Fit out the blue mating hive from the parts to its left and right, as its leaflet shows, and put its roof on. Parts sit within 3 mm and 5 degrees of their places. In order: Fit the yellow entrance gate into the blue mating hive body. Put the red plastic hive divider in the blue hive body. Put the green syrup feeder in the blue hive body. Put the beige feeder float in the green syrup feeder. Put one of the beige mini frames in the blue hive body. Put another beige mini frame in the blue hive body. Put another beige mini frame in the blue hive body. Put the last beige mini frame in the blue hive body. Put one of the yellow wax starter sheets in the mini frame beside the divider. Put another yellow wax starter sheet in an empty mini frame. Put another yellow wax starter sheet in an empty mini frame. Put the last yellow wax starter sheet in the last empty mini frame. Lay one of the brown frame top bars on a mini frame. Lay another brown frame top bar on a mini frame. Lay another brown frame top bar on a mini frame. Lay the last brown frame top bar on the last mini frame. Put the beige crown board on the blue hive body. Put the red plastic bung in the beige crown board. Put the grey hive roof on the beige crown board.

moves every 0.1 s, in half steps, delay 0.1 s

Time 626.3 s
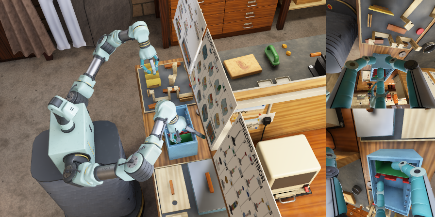C552 R506842465533594502413530540106t500392632i532519647m467519646e458794399 L468827563519593469564512576026t500521647i518489646m482489646e402811602

R476522360510542518500t500501500e471520395
R479522367510546518500 L498498499
R480522373510546518500t500500499
R483522379510548518500t500499499
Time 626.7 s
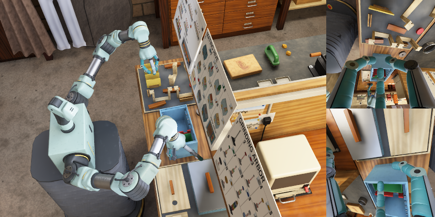C552 R502845444526597501421520558106t500393631i532519647m467519646e453797382 L468827563519593469564512576026t500521647i518489646m482489646e402811603

R484524382510546518500t500499500
R484526385510546518500t500500501
R484526385510546518500t500500501
R485528383510548518500
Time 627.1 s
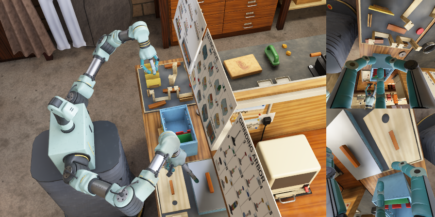C552 R500849426517599501436510577107t500391631i532519647m467519646e448802369 L468827563519593469564512576026t500521647i518489646m482489646e402811603

R486530381510548518500t500501500
R487534377510548518500
R486538374510546518500
R485542369511544517500t500499499
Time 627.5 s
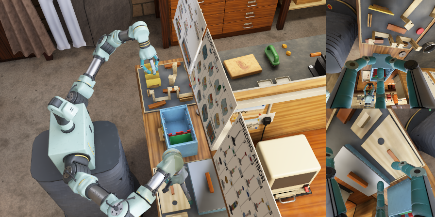C552 R497854408508600503457500590106t500393632i532519647m467519646e442807358 L468827563519593469564512576026t500521647i518489646m482489646e402811603

R486548364509540515500
R485552369507532512500
R486556379503524509500t500499500
R489552407
